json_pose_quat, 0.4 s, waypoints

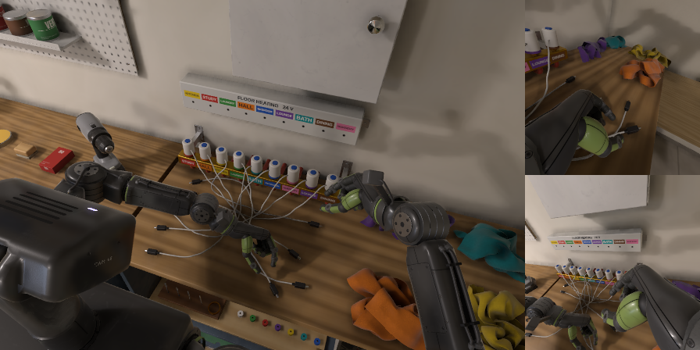R 438 -280 310, 1 72 -69, 100 0 2, 15, tips 15 26 124, 15 68 126, 6 43 75, -10 40 66, -22 39 60. L 387 -161 47, -51 -50 -70, -71 71 1, 16, tips 15 -25 124, 15 -68 125, 6 -44 74, -10 -40 66, -21 -39 60. Base. Camera -59 -299 875, 66 22 -72, 33 -94 1
{"right": {"position": [0.438, -0.280, 0.310], "rotation": [0.272, -0.648, -0.653, -0.282], "gripper": 0.015, "thumb": [0.015, 0.026, 0.124], "index": [0.015, 0.068, 0.126], "middle": [0.006, 0.043, 0.075], "ring": [-0.010, 0.040, 0.066], "little": [-0.022, 0.039, 0.060]}, "left": {"position": [0.387, -0.161, 0.047], "rotation": [0.360, 0.355, -0.851, 0.145], "gripper": 0.016, "thumb": [0.015, -0.025, 0.124], "index": [0.015, -0.068, 0.125], "middle": [0.006, -0.044, 0.074], "ring": [-0.010, -0.040, 0.066], "little": [-0.021, -0.039, 0.060]}, "base": [0.000, 0.000, 0.000]}

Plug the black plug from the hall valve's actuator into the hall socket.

{"right": {"thumb": [0.015, 0.025, 0.124], "index": [0.015, 0.068, 0.125], "middle": [0.006, 0.043, 0.074], "little": [-0.021, 0.039, 0.060]}, "left": {"position": [0.366, -0.185, 0.021], "rotation": [0.356, 0.354, -0.852, 0.146], "index": [0.015, -0.069, 0.125], "middle": [0.006, -0.044, 0.075], "little": [-0.021, -0.039, 0.059]}}
